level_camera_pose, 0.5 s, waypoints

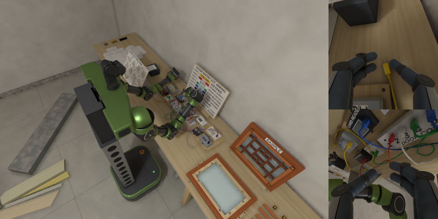R 150 1182 1078, -52 78 35, -15 32 -94, 23, tips 0 -20 146, 12 19 147, -12 19 146. L 60 1300 1455, -46 71 53, 87 27 40, 23, tips 0 20 146, 12 -20 147, -12 -19 147. Base. Camera 1360, 0 79 62, 100 0 0
R537795519448578535485532406023t500500500i500500500m500500500 L515825614454571553587527540023t500500500i500500500m500500500 B500500500

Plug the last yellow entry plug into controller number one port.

R538795519448578535485532406023t500499500i500499499 L517836612453571552587528541023
